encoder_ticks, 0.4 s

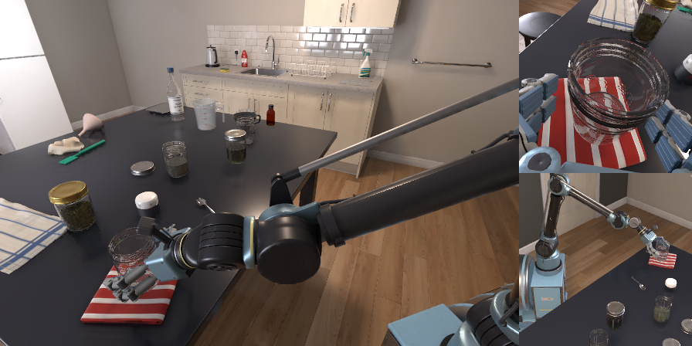R joints 18 13 115 -29 37 35, 1012 -316 69, 66 -52 -54, -62 -79 0, 120. Camera 884 129 514, -26 -82 -50, -95 30 0
2248,2198,3360,1719,2471,2450,120

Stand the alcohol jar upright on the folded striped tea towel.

2237,2154,3345,1706,2476,2466,120
